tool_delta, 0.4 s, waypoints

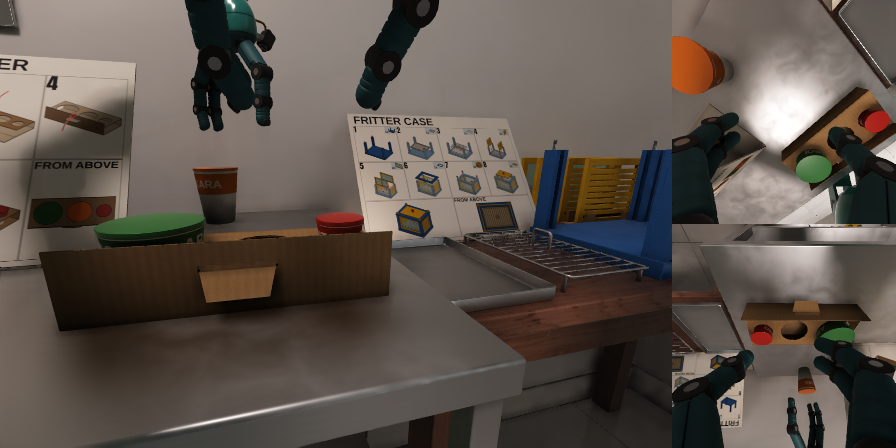R -17 -43 206, -16 87 48, -95 -1 -30, 66, tips 0 -42 146, 12 41 147, -12 41 147. L -143 -47 455, 0 100 0, 81 0 -58, 99, tips 0 59 145, 12 -57 147, -12 -57 147. Base. Head 34 13. Camera 135, 0 23 97, 100 0 0

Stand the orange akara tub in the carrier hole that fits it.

R500500500500500500499t500500500i500500500m500500500 L558357502500501518501t500500500i500500500m500500500 E500500
